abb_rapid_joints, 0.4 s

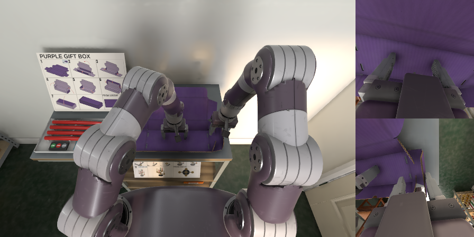R joints 1 29 18 110 12 23 -12, 415 -179 89, 1 8 -100, -1 -100 -8, 51. L joints -25 44 23 89 -1 24 25, 435 15 15, 0 0 -100, 0 -100 0, 92. Torso joints 704. Base. Head 0 55. Camera 12 -1 769, 57 0 -82, 0 -100 0
T_ROB_R: MoveAbsJ [1.3,29.1,18.0,110.3,12.4,22.6,-11.9], vmax, fine, tool0;
T_ROB_R: g_MoveTo 50.8;
T_ROB_L: MoveAbsJ [-25.0,43.9,23.2,88.8,-0.5,23.9,25.3], vmax, fine, tool0;
T_ROB_L: g_MoveTo 92.1;
Set_torso [703.7];
Set_base [0.0,0.0,0.0];
Set_head [0.0,55.0];

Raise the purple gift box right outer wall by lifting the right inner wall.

T_ROB_R: MoveAbsJ [-9.1,28.7,16.7,109.6,12.3,24.4,-1.2], vmax, fine, tool0;
T_ROB_R: g_MoveTo 50.3;
T_ROB_L: MoveAbsJ [-25.4,45.1,23.4,88.1,-2.6,23.8,27.5], vmax, fine, tool0;
T_ROB_L: g_MoveTo 93.1;
Set_head [0.1,55.1];
